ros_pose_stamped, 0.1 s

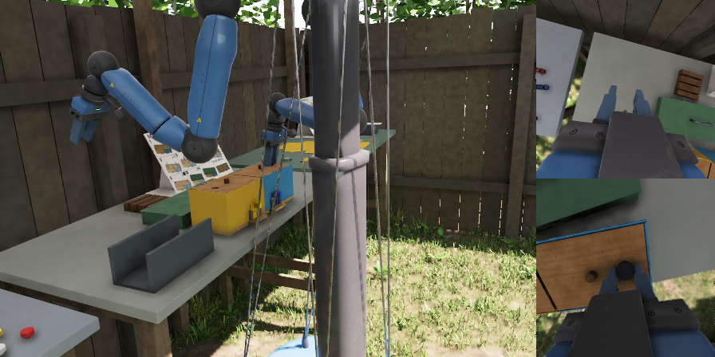R 324 -216 156, 19 3 -98, 18 -98 0, 32. L 450 434 343, 51 16 -85, 31 -95 0, 32. Base. Camera -750 988 505, 65 -72 -25, -75 -66 -6
right_pose: {position: {x: 0.3245, y: -0.2158, z: 0.1558}, orientation: {x: -0.991, y: -0.089, z: -0.099, w: 0.008}}
right_gripper: {position: 0.0318}
left_pose: {position: {x: 0.4504, y: 0.4344, z: 0.3425}, orientation: {x: -0.949, y: -0.150, z: -0.274, w: 0.042}}
left_gripper: {position: 0.0324}
base: {forward: 0.0000, left: 0.0000, turn_left: 0.000}

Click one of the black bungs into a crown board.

right_pose: {position: {x: 0.3123, y: -0.2169, z: 0.1343}, orientation: {x: -0.994, y: -0.089, z: -0.061, w: 0.011}}
right_gripper: {position: 0.0214}
left_pose: {position: {x: 0.4510, y: 0.4329, z: 0.3432}, orientation: {x: -0.949, y: -0.149, z: -0.273, w: 0.043}}
base: {forward: 0.0002, left: 0.0000, turn_left: 0.000}
